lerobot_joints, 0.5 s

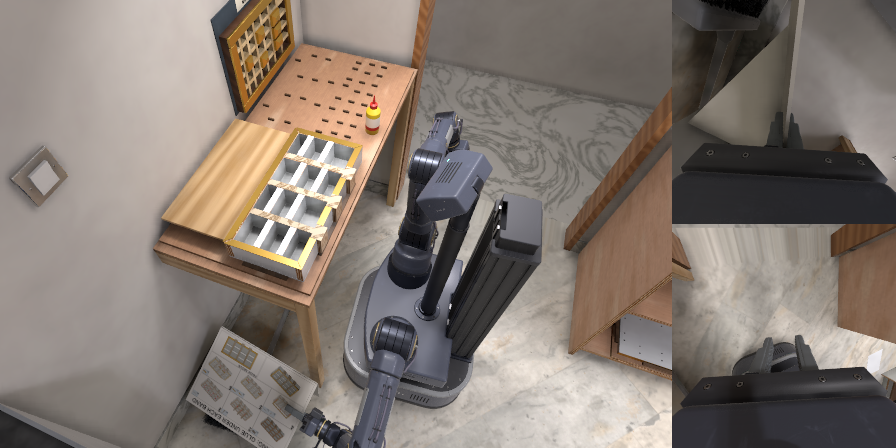R joints 99 -22 3 109 -18 70 9, -28 -495 618, -34 -3 -94, -93 16 33, 31. L joints 86 83 12 90 79 77 -71, 362 404 216, 97 -25 3, 9 48 87, 3. Torso joints 29. Base. Camera 85 693 1879, 16 -54 -83, -96 -27 -2
{"right_j1.pos": 99.0, "right_j2.pos": -22.1, "right_j3.pos": 3.3, "right_j4.pos": 108.9, "right_j5.pos": -17.6, "right_j6.pos": 70.4, "right_j7.pos": 9.4, "right_grip.pos": 28, "left_j1.pos": 86.4, "left_j2.pos": 82.6, "left_j3.pos": 11.6, "left_j4.pos": 90.1, "left_j5.pos": 78.8, "left_j6.pos": 76.9, "left_j7.pos": -70.5, "left_grip.pos": 3, "t1.pos": 28.9, "forward.pos": 0.0, "left.pos": 0.0, "turn_left.pos": 0.0}

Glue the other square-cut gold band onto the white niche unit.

{"right_j1.pos": 99.0, "right_j2.pos": -22.1, "right_j3.pos": 3.3, "right_j4.pos": 108.9, "right_j5.pos": -17.6, "right_j6.pos": 70.4, "right_j7.pos": 9.4, "right_grip.pos": 28, "left_j1.pos": 90.8, "left_j2.pos": 76.2, "left_j3.pos": 13.2, "left_j4.pos": 94.2, "left_j5.pos": 83.3, "left_j6.pos": 76.8, "left_j7.pos": -70.3, "left_grip.pos": 0, "t1.pos": 28.9, "forward.pos": 0.0, "left.pos": -0.1, "turn_left.pos": 0.0}
